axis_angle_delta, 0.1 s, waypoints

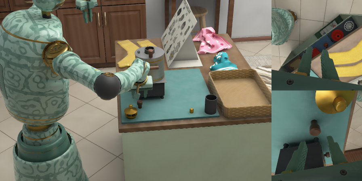R 434 -261 84, 16 44 -88, -94 34 -1, 42. L 402 330 257, -1 0 -100, 95 32 -1, 19. Base. Camera -177 -1683 1024, 33 79 -51, 91 -41 -4

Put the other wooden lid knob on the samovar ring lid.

right position: 0.1 0.0 -0.7; rotation: 0.91 -0.28 -0.32 0.6
left position: 0.0 0.0 0.0
base: 0.0 0.0 0.0
